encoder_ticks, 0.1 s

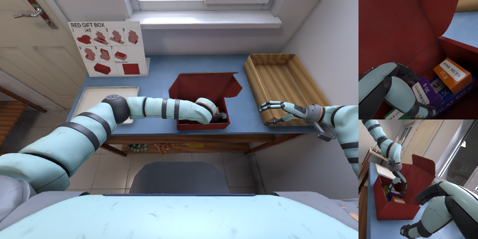R joints -10 58 16 103 147 -81 -34, 360 -359 908, 5 56 -83, 59 65 48, 54, tips 13 6 104, 18 72 105, 4 74 105. L joints 68 10 -77 93 53 -102 133, 435 -121 817, 1 -17 -99, -100 -3 -1, 51, tips 13 -6 105, 18 -69 105, 3 -69 105. Torso joints 238. Base. Head 0 56. Camera 128 -3 1342, 45 0 -90, 0 -100 0
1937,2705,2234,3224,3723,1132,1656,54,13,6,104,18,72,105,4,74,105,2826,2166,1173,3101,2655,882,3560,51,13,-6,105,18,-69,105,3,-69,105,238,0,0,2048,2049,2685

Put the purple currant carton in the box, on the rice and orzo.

2013,2715,2185,3194,3722,1169,1714,47,13,10,104,18,69,105,4,71,105,2825,2166,1173,3103,2655,881,3561,53,13,-4,105,18,-71,105,3,-71,105,238,0,0,2048,2049,2685
